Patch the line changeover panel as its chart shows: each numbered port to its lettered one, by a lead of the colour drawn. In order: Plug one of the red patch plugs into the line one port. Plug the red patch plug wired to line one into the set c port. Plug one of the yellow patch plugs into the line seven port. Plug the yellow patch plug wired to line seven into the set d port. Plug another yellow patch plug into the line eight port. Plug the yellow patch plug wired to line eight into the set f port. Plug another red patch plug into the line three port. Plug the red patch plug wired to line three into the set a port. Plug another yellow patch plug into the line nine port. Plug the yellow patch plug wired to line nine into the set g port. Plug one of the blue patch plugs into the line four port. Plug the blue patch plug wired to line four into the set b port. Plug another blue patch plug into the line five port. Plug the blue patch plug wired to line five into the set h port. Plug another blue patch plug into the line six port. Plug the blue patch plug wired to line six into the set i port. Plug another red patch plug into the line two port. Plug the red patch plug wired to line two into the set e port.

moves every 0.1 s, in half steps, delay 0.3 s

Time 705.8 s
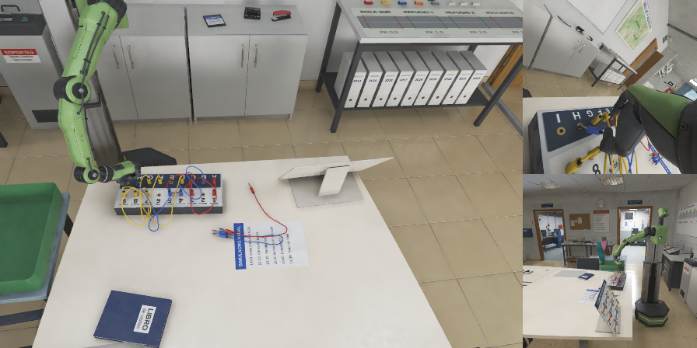C551 R397806480526596514566472570013t517527607i518567608m506543574r490540566e360709495

R503534509492508497500
R500526506493506498500t501499500
R500516503497504500500
R500506500
Rt500497500
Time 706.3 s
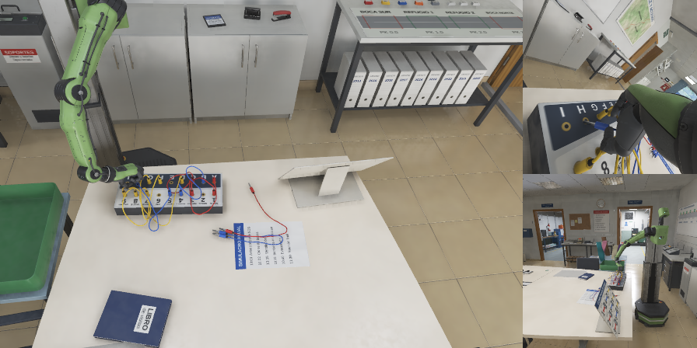C551 R398814482528596505570476568011t517529606i518567608m506543574r490540566e358714498

hold
hold
Rt500497501
hold
Rt500497501
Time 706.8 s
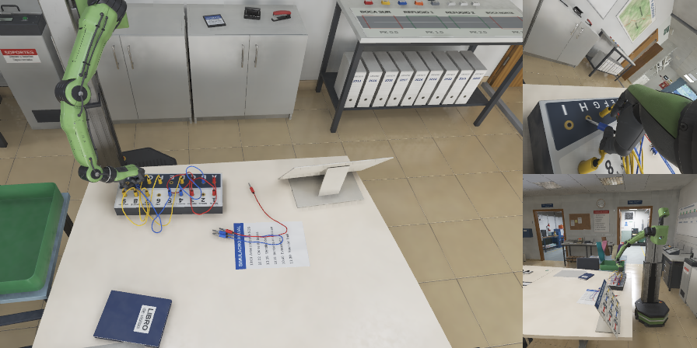C551 R398816483528596503571477567012t518528606i518566608m506543574r490540566e358715499

hold
R500502497500502500500i499500500
R502510493500510506500
R505516490501516510500i499500501
R506518489502518511500t499497501
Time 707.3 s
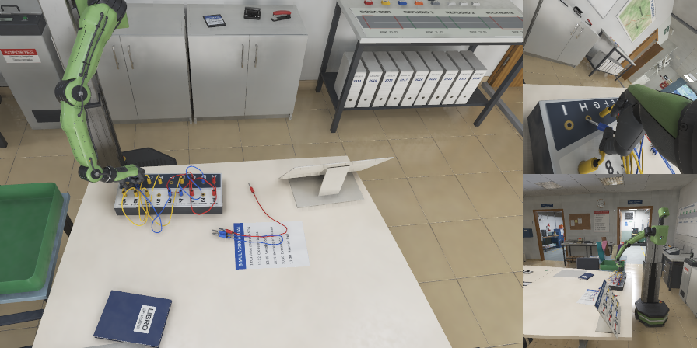C551 R398816483528596503571477566013t518527606i518566608m506543574r490540566e358715499

R505518490503516509500
R502512493501510504500
Rt499498501
Ri500500499
hold
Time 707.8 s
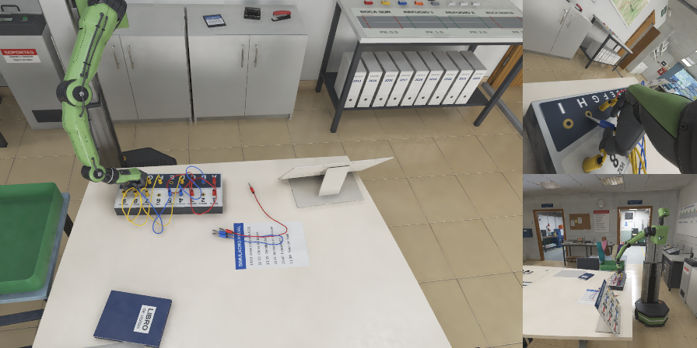C551 R399819481521598500581482556013t518527606i517567608m506543574r490540566e359716499

R501502499499500499500
R503510497496500501500t499499500
R504516496491502503500
R504518496491502503500
R504516499493502501500
Rt500501500
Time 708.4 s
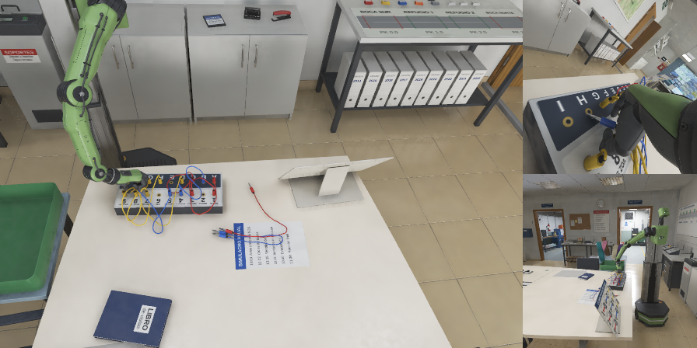C551 R400821480519598497582486555014t517526607i517567607m506543574r490540566e359716499

Rr500500501
R503506500
hold
Rt501501499i500499500
Rt501502499r501500500
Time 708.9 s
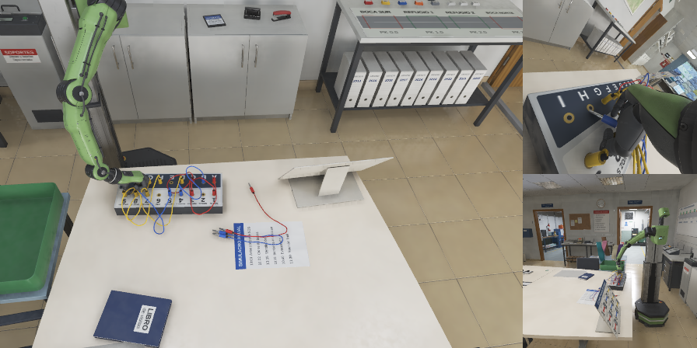C551 R400823479517598492583490555014t517526607i517567607m506543574r490540566e358716500

Rt501505499i501495500
Rt500505500
Ri500495500
Ri500495500r499500500
Ri500495500
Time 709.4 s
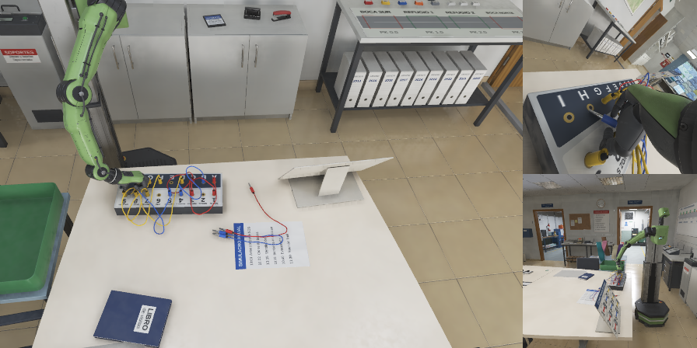C551 R400823479517598492583490555012t517527606i518564608m506543574r491540566e358716499

Rt501505500i501495500
Rt501505500i501495500
Rt501506499i501495500
Rt500506499i500495500
Rt500503498i500498499
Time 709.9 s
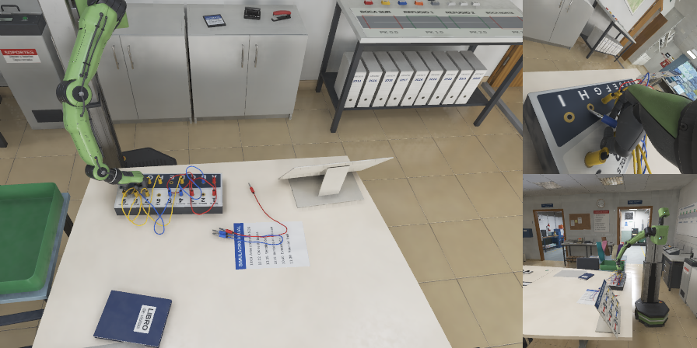C551 R400823479517598492583491555006t517529607i519558608m506543574r490540566e358716500

Rt500505497i501496497m500500498r500500498
Rt500507496i501494496m500500497r500500497
Rt500506497m500500497
Rm500500497r500500497
Rm500500497r500500497
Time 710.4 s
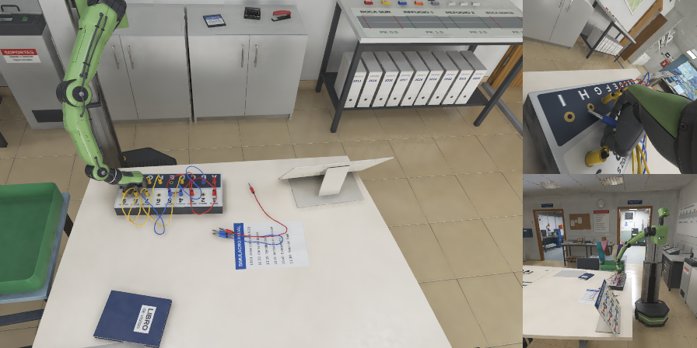C551 R400823479517598492583490555002t518532607i519556608m506543573r490540565e358716500

Rm500500497
Rm500500497r500500497
hold
Rm500500497r500501497
hold
Rm500500497r500501498
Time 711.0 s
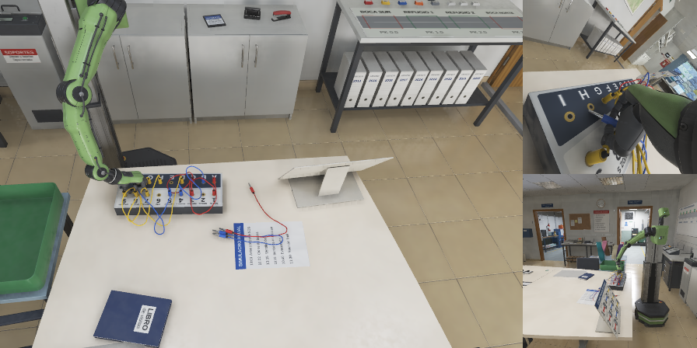C551 R400823479517598492583490555001t518533606i519556608m506544568r490541561e358716500

hold
R506498503503498497500t500506497i501492496m500501498r500501498
R504486504506496500500t500507497i502492496
R501472504510492502500r500501499
R500458503514488503500
R497452503515488505500i501491495
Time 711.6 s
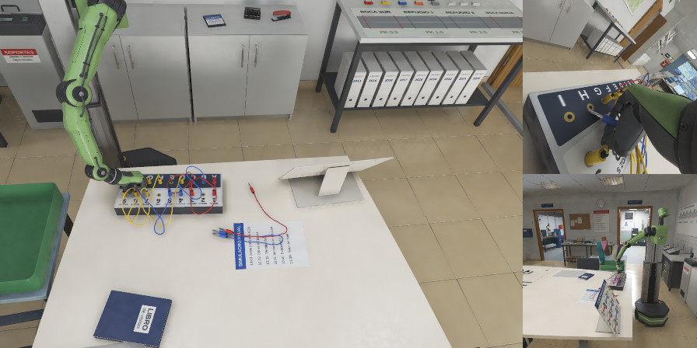C551 R400823479517598493583490555002t518533607i519556608m507544563r490542556e358716499

R494460503513490505500
R496472504508492503500
R497484503
hold
hold
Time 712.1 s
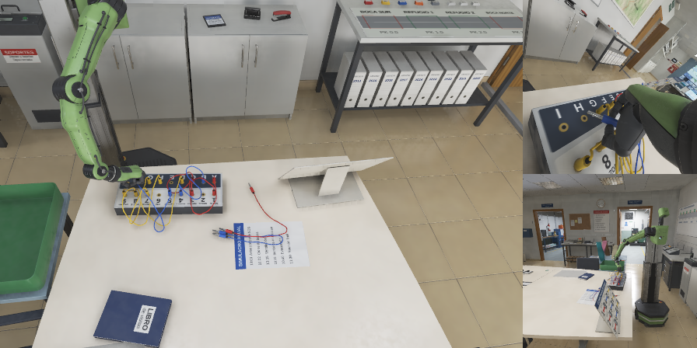C551 R399813480513599505578487561001t517534607i519556608m507545563r490543556e360708494

R499500501500500500500
Rt501508496
R506488503503494497500t502514492i503486491m500500501r500500501
R515470505507484490500t503521487i504480485
R524446511513470485500i505479485
R531426518516460479500t502517491i503484489
R532418522519454474500t502517490i503485490r500500499
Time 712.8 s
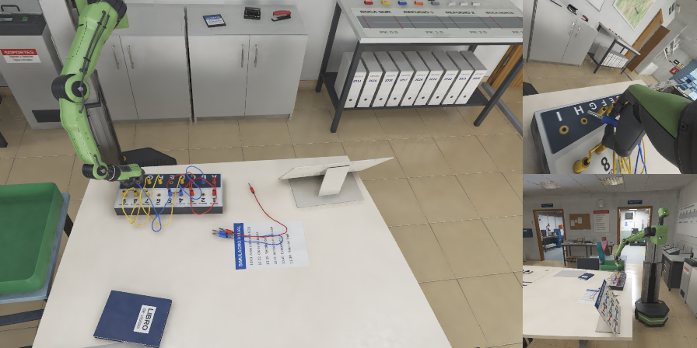C551 R399811481513599508576485563001t517534606i519555608m507545563r490543556e361706493

R530414526521452467500t502518489i503484489m500500499
R527422529517454460500t503519488i504483488
R524438532513460452500i504483487
R523456530509468451500t503520487i504482486
R520470528506478453500t503520486i504482485
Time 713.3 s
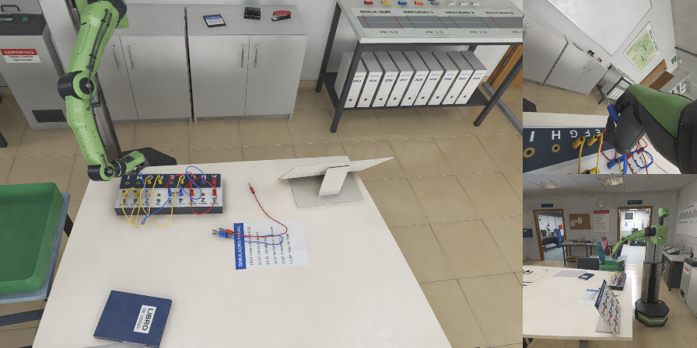C551 R407791486527592529543461582000t518540605i520549606m507545563r490543556e369700489

R516480523505486462500
R512486516504490472500
R507492507502494484500
R503498503500498494500
Rt503520486i504481485
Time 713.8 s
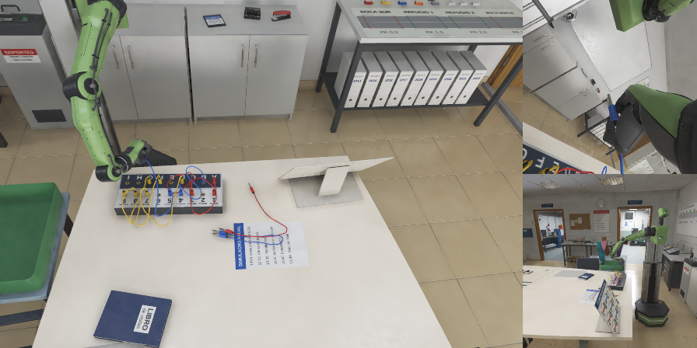C551 R414779494552572546500446584000t518540606i520549607m507545562r490543556e372702489

hold
hold
Rt503521485i504481484
hold
hold
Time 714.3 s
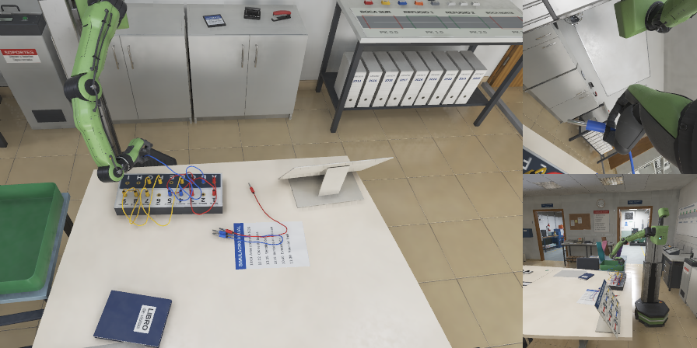C551 R415778495556568548494446584000t518540606i520549607m507545562r490543556e373702490

hold
hold
hold
hold
hold
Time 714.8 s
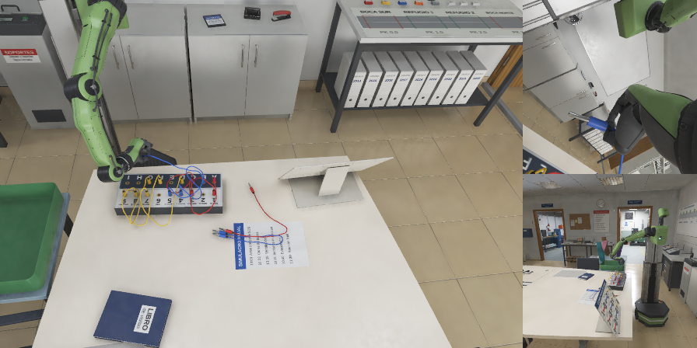C551 R415778495556568548494446584000t518540606i520549607m507545562r490543556e373702490

hold
hold
hold
hold
hold
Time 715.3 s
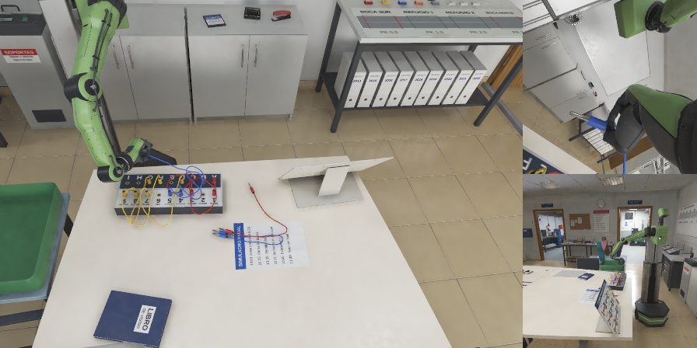C551 R415778495556568548494446584000t518540606i520549607m507545562r490543556e373702490

hold
hold
hold
hold
hold
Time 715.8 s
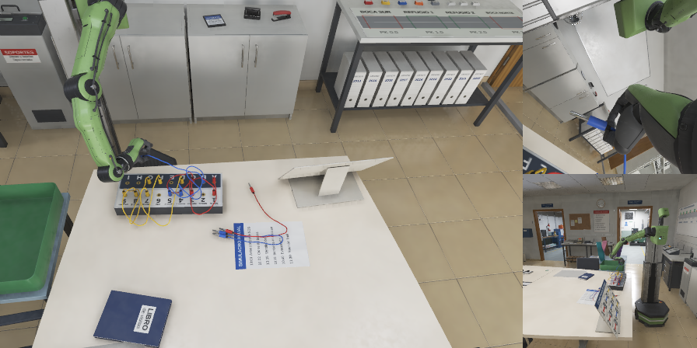C551 R415778495556568548494446584000t518540606i520549607m507545562r490543556e373702490

hold
hold
hold
hold
hold
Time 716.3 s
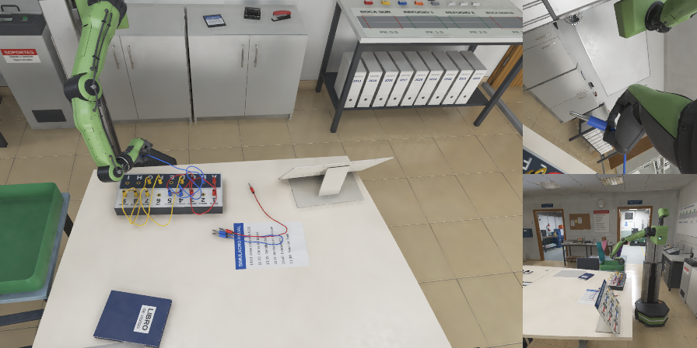C551 R415778495556568548494446584000t518540606i520549607m507545562r490543556e373702490

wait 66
R502500490496502507500
R505502476494504514500
R507502466491506520500
R508502462488508525500
R511502454486512529500
R513504447485516531500
R515504440482522533500
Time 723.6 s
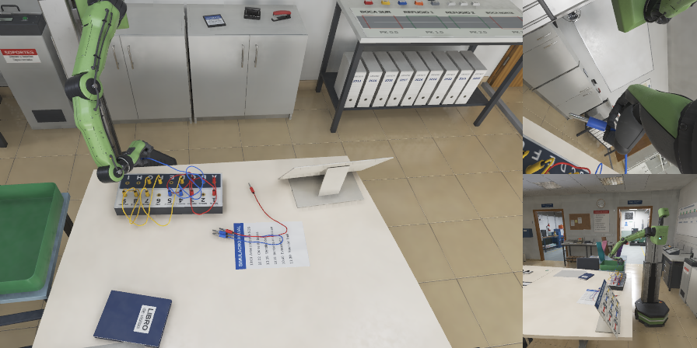C551 R416779490550575543501449586000t518540606i520549607m507545562r490543556e374701489

R513504433482526536500
R516508427479534536500
R518512423478542535500
R521516420478550529500
R520520419478556526500
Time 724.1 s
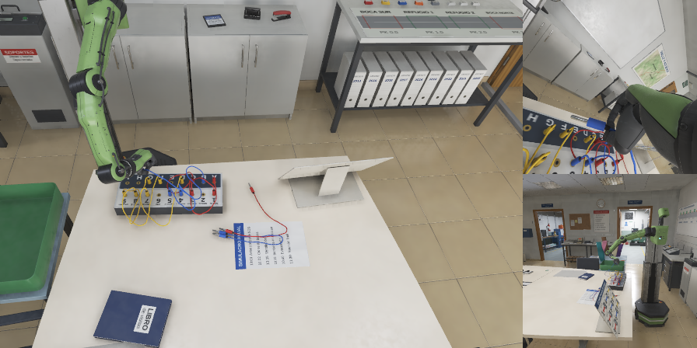C551 R419780474530592524529467590000t518540606i520549607m507545562r490543556e380696487

R519526421480562519500
R518530423481566512500
R516534427484568507500
R516534430484570501500
R516536435486570497500
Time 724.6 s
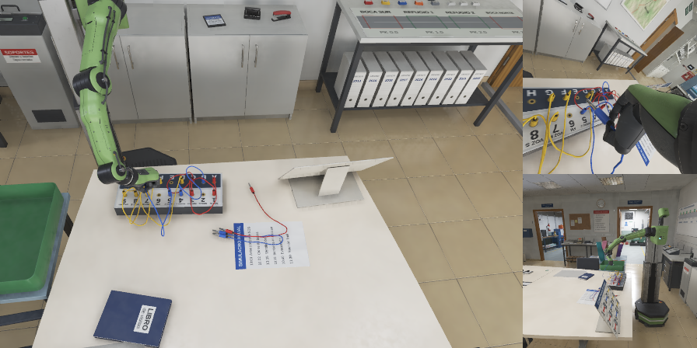C551 R423785452508600497574497567000t518540606i520549607m507545562r490543556e383695487

R515534440486570494500
R512536445486570491500
R510534449488568487500
R506534456489568486500
R503534462489568486500
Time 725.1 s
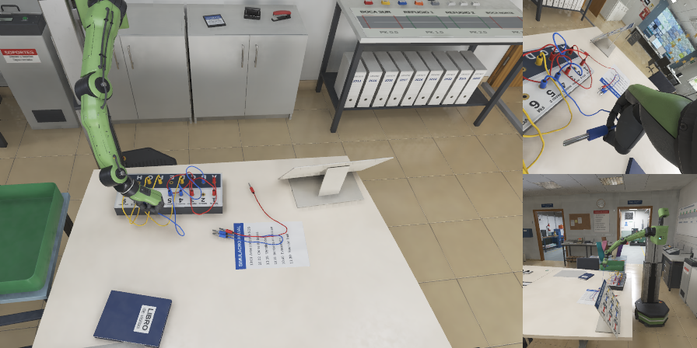C551 R427794433499598482600503507000t518540606i520549607m507545562r490543556e382701489

R501534469489568486500
R498532477489566486500
R496530487492562486500
R495528494493556487500
R493524501493552490500
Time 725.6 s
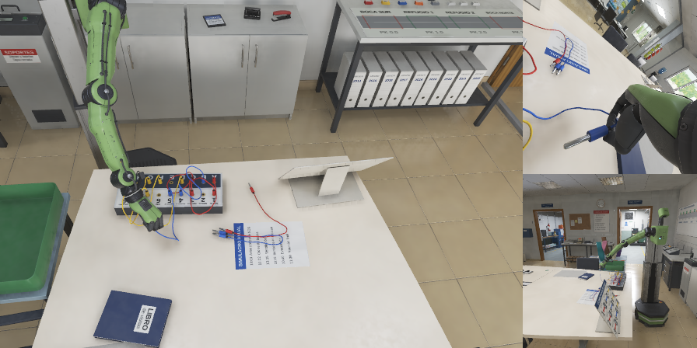C551 R428803421496597475583489446000t518540606i520549607m507545562r490543556e383712494

R494520505493548490500
R495518510495542491500
R495514513495538494500
R492514515496532496500
R494512514496528496500
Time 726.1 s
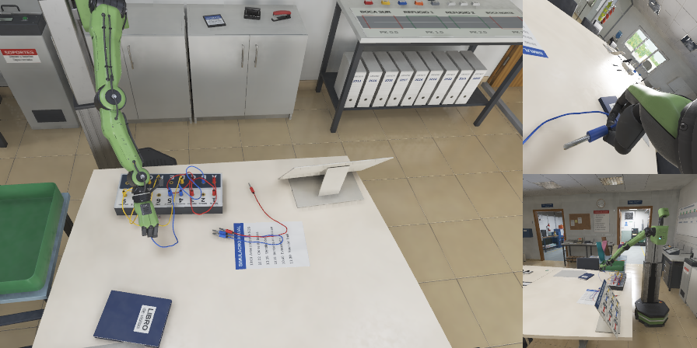C551 R426810419493596471543477413000t518540606i520549607m507545562r490543556e388721500

R495508513497522497500
R498506513499516499500
R498504507499510499500
hold
hold
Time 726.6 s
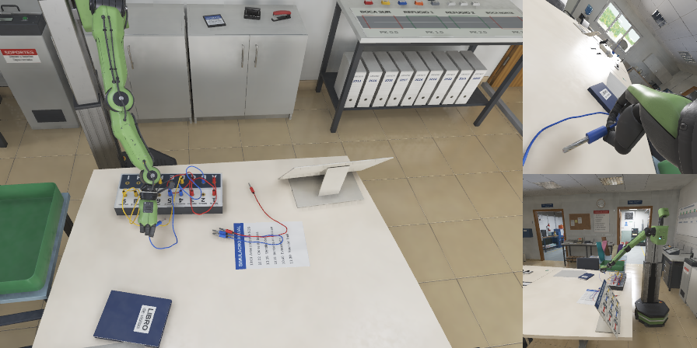C551 R424813422489595471514472405000t518540606i520549607m507545562r490543556e393725505

hold
R500508500e499508499
R500522500e499524499
R500538500e503538503
R500550500e512546507
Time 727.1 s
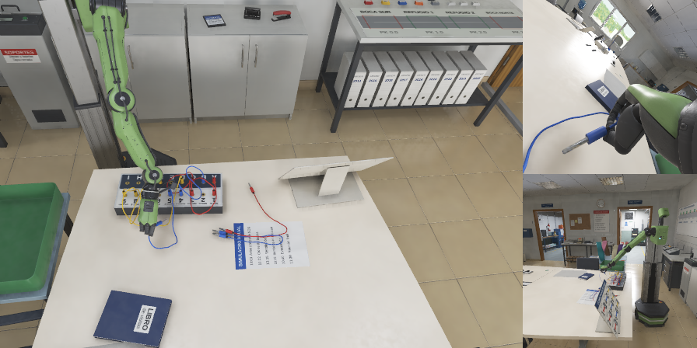C551 R424814423489595471510472405000t518540606i520549607m507545562r490543556e394726506

R500560500e519552512
R501554501e512548507
R503548500e503544503
R501544499e499542499
R500544497e499542499
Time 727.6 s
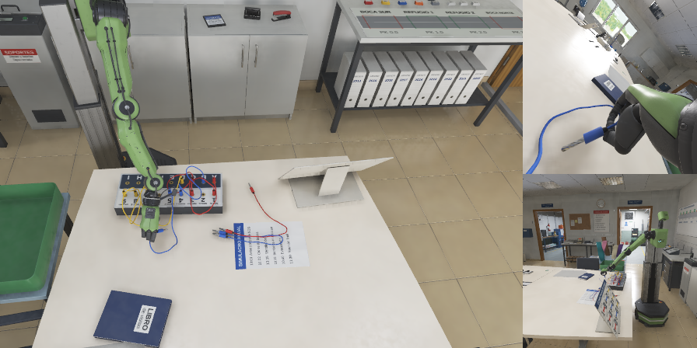C551 R424826424488595472510473404000t518540606i520549607m507545562r490543556e396737507

R501538499e488540493
R500522500e483526491
Re492508494
R500498500
hold
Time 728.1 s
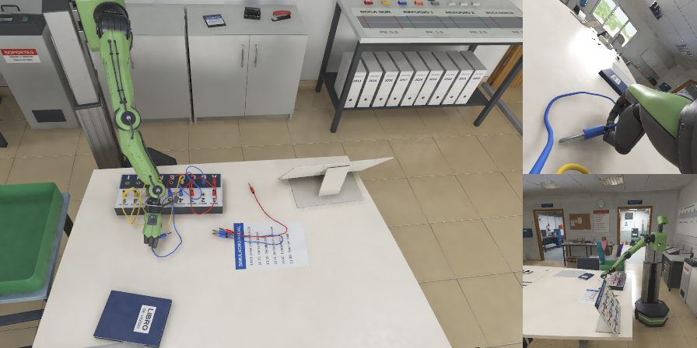C551 R424837423488595471510472404000t518540606i520549607m507545562r490543556e395749506

hold
hold
R500504500t503519487i504484486m500500501r500500501
R499506501503500500500t501506495i501498495m500499505r500499504e508504506
R500504500t499489500i497517500m500499506r500500506e517504509
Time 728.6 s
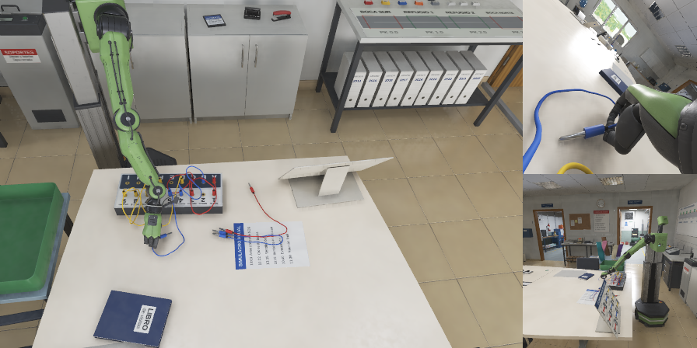C551 R424837423488595471510472405000t518540606i520549607m507545562r490543556e394750506

R501504501t499483501i497523501m500498508r500498508
Rt499480502i498522502m500500507r500498507
Rt499485501i497516500m500500506
R499500499500500500500t499494500
Rt500499500i499501500
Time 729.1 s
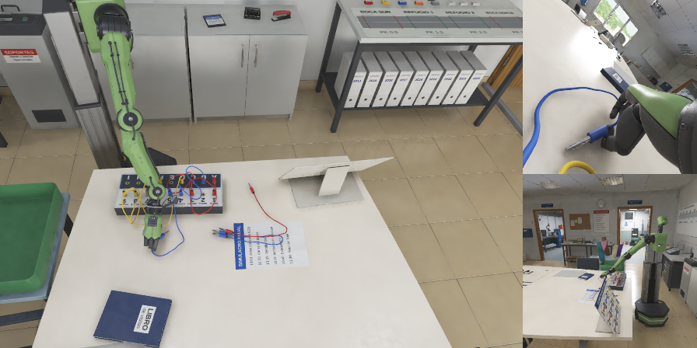C551 R424839424488595472510473404011t517528606i518566607m507543571r490541563e396751507

Rm499500500
Ri500497501m500500499
hold
Ri500499500
hold
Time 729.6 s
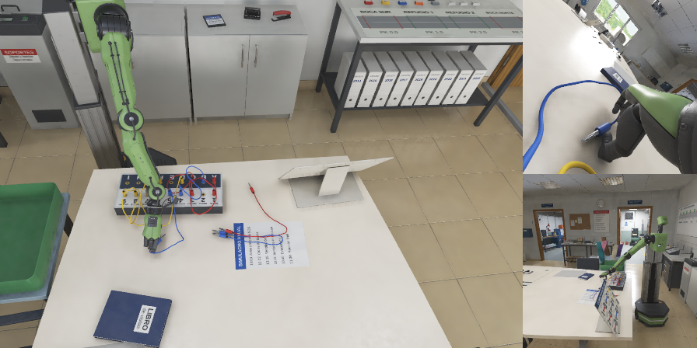C551 R424839423488595473510474404025t516519607i516575607m506543575r490540566e397751507

hold
hold
R501490499497500500500
R500480497493498498500
R496464498489496497500
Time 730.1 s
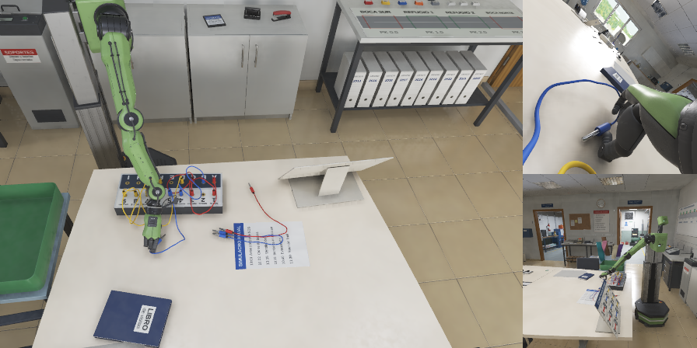C551 R424839423488595473510474404024t516519607i516574608m507543574r490540566e397751507

R491452503487496495500
R483450511489492494500
R475452515492492494500
R475462515496492496500
R481474512499494496500
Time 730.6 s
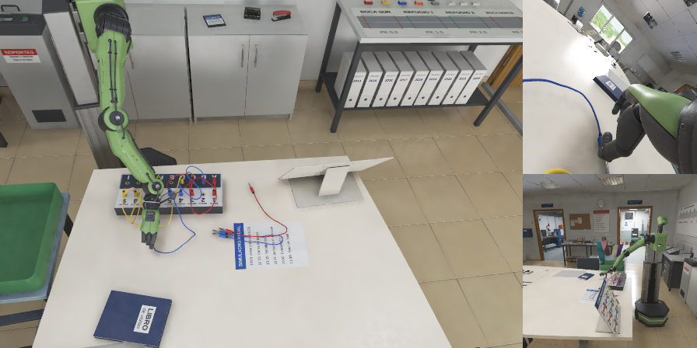C551 R423830423492593464512465407024t517519607i516574608m507543574r490540566e385744499

R490488507
hold
hold
hold
hold
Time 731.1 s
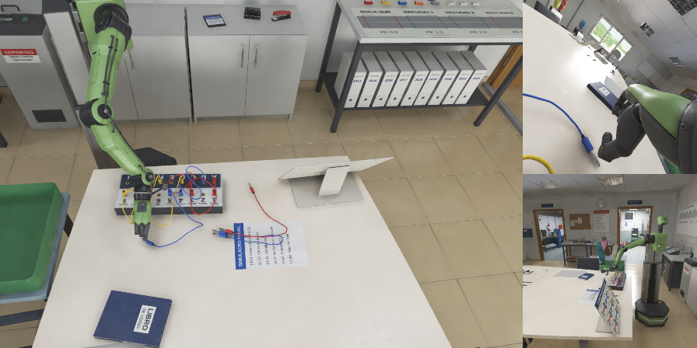C551 R418822426497592461515462409024t517519607i516574608m507543574r490540566e377729491

hold
R513480493494500500500t500504500i500495500
R529458484484500501500
R547434480477502502500i500495500
R560414482470502503500t500503500i500497500
R569402498466500505500
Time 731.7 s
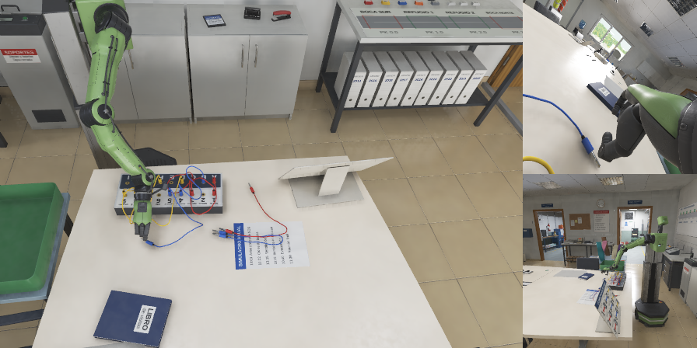C551 R419821425497591459515460410023t517520607i517573608m507543574r490540566e377729490

R570400522464500512500t501503500
R560408556467498529500t500499499i500498499
R547420585472496546500t500504498i501494498m500500498r500500498
R527438598480494560500t500500499i500498499m499500500r501500500
R512450598486492570500t501505499i501496499m500500498r500500498
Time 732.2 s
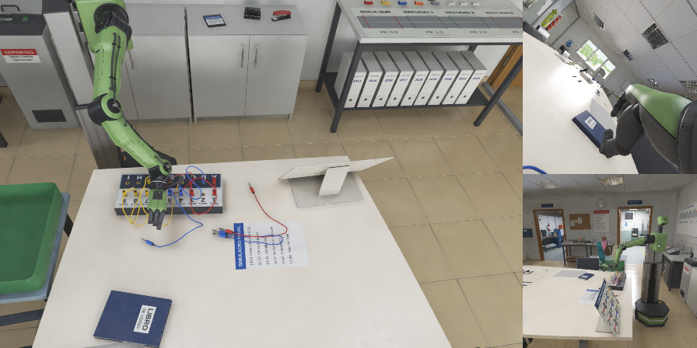C551 R435798423493576436518438424015t517525607i517567608m507543574r490540566e388721488

R504458592492492573500t500500501i499503501m500500501r500500501
R500460582493492572500t500500501
R499464569495492568500
R497466558497494561500
R496474542497496547500
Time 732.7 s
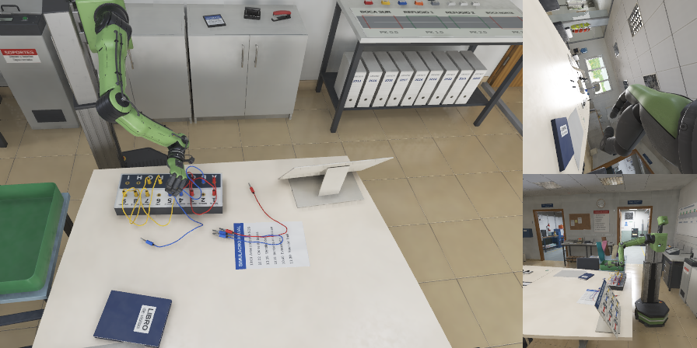C551 R441780447462550422556446438009t517529605i518563606m506543573r490540565e395716488

R496482528499496531500
R498490516499498517500
hold
hold
hold
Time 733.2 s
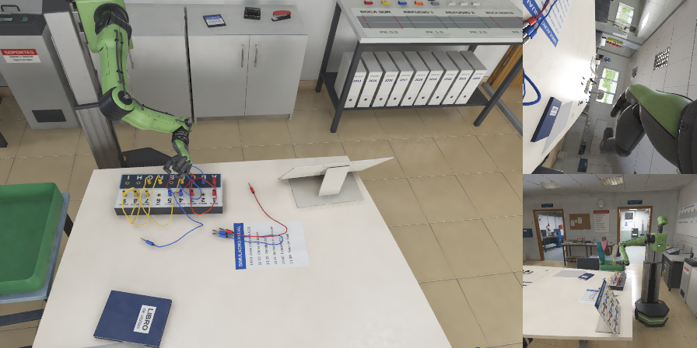C551 R440771461449525418579478443012t517528606i517566607m506543574r490540566e398714488

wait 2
B500500494
B500500484
B500500471
R496500498 B500500460
B500500451
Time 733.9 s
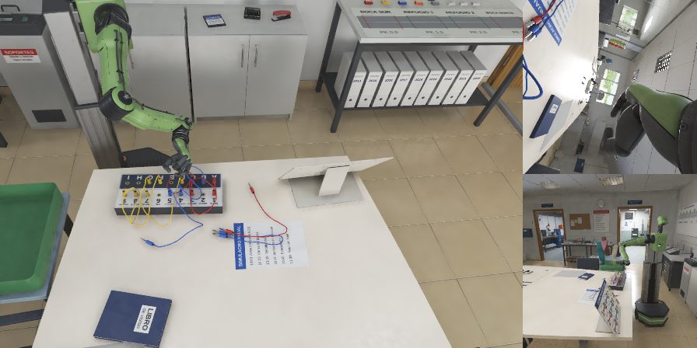C551 R440771461448524418580480443012t517528606i517566607m506543574r490540566e397714488

B500500443
B500500435
R499500499 B500500429
B500500426
B500500424
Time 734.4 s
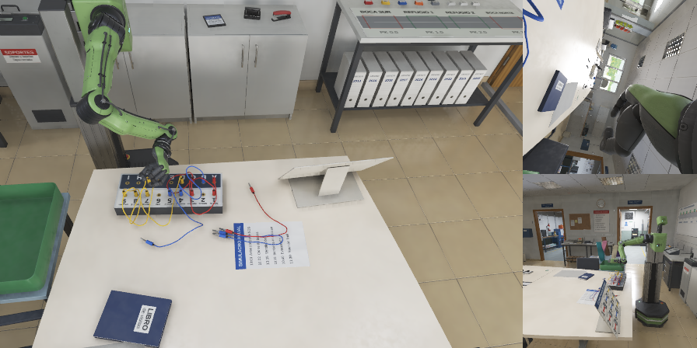C551 R416771448435524428570480431012t517528606i517566607m506543574r490540566e378714481

B500500423
B500500424
B500500427
B500500431
B500500438
